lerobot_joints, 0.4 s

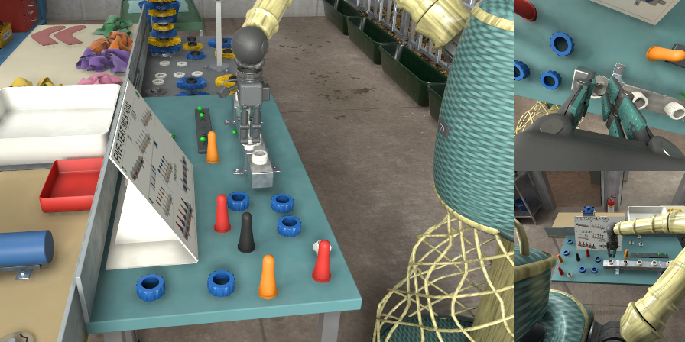R joints 130 35 44 118 -68 -59 56, 641 -137 144, 0 1 -100, 13 -99 -1, 22. Torso joints 619. Base. Camera 638 1053 717, -1 -87 -50, -100 1 2
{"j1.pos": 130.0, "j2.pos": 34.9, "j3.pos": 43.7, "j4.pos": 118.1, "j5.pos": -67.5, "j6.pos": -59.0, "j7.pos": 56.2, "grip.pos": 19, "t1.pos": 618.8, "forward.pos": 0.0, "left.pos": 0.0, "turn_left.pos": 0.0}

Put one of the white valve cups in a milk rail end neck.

{"j1.pos": 130.8, "j2.pos": 35.8, "j3.pos": 42.8, "j4.pos": 122.0, "j5.pos": -69.5, "j6.pos": -57.7, "j7.pos": 59.0, "grip.pos": 14, "t1.pos": 619.6, "forward.pos": 0.0, "left.pos": 0.0, "turn_left.pos": 0.0}
